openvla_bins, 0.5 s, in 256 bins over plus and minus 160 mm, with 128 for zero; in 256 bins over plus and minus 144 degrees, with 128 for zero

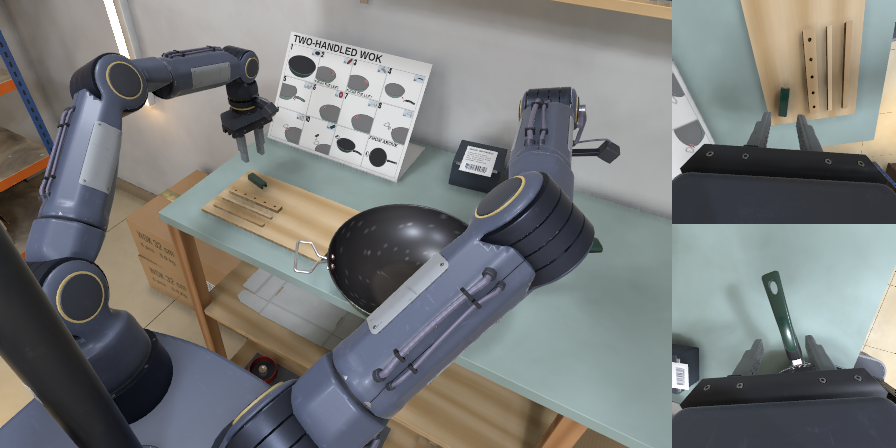R 376 -9 845, 27 71 65, -20 70 -69, 60. L -204 -174 1151, 2 74 67, -72 48 -51, 36. Base. Camera 746, 0 -74 -67

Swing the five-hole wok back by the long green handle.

143 140 138 125 125 119 140 128 137 137 128 128 129 84 128 128 128
